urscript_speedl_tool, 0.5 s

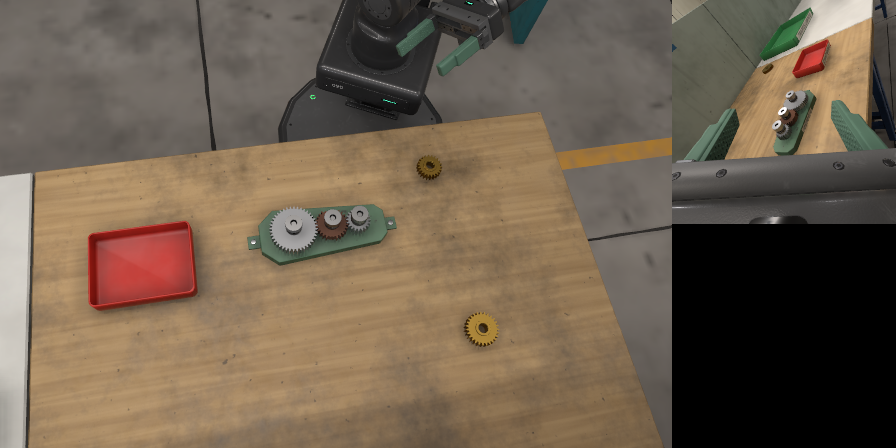R 188 700 578, -75 20 -64, -49 48 73, 93. Base. Camera 929, 6 92 38, 100 -7 0

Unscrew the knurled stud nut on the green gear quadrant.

speedl(in_tool([-0.017, 0.006, 0.065, -0.62, 0.10, 1.22]), a=5)
rq_move(83)
set_base([0.000, 0.000, 0.000])
